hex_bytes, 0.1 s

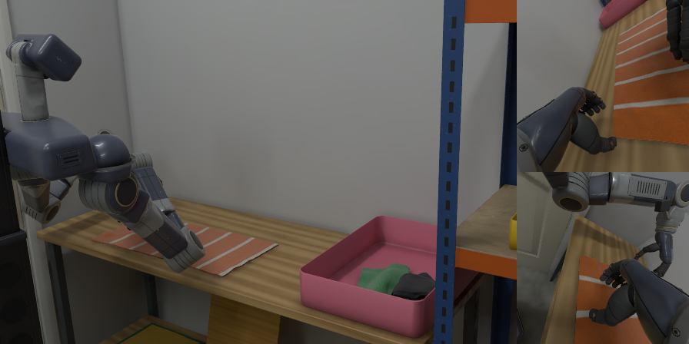R -435 640 1764, -3 100 4, -52 -5 86, 57, tips 15 11 125, 21 83 126, 4 83 125, -13 84 122, -28 86 109. L -415 641 1994, 9 100 -1, -99 9 13, 58, tips 15 -10 125, 21 -83 125, 4 -83 125, -13 -84 122, -27 -86 109. Base. Camera 1522, -1 28 96, 100 5 0

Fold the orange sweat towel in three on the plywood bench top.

83D8B982A8117FC75E6598008008008008008008008008008008008008008008008038068248008168CC659800800800800800800800800800800800800800800800800800800
